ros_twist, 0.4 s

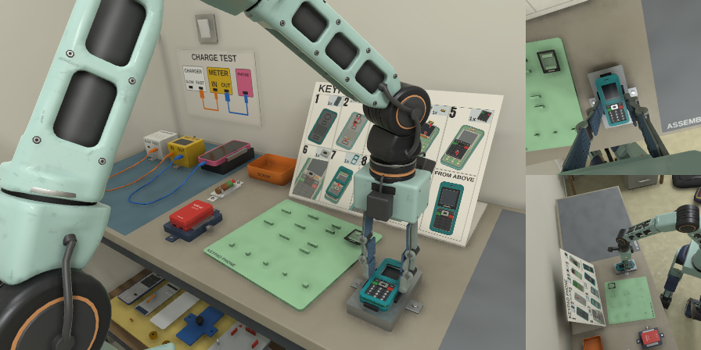R 178 -448 54, -1 0 -100, -80 -60 0, 47. Camera -275 -157 493, 88 -19 -43, -26 -96 -9

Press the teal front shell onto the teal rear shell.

twist: {linear: {x: -0.001, y: 0.001, z: -0.024}, angular: {x: 0.00, y: 0.00, z: 0.00}}
gripper: {position: 0.038}
